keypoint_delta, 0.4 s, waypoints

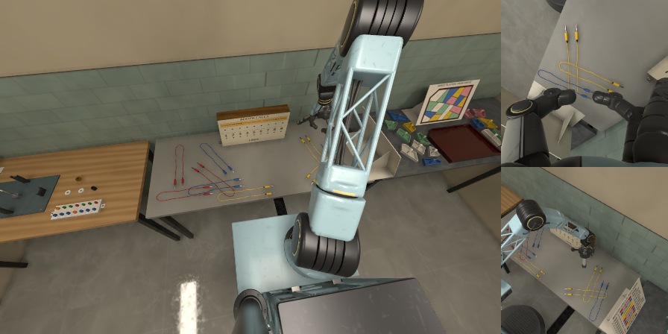R 395 764 727, 16 98 -12, -66 20 73, 26, tips 0 -26 158, 30 123 159, 0 23 160, -30 123 159. Base. Camera 1067, 0 85 53, 100 0 0

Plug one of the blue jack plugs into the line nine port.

R354494484469504483498501511t500500500i500502498m500500500r500502498 B500500500
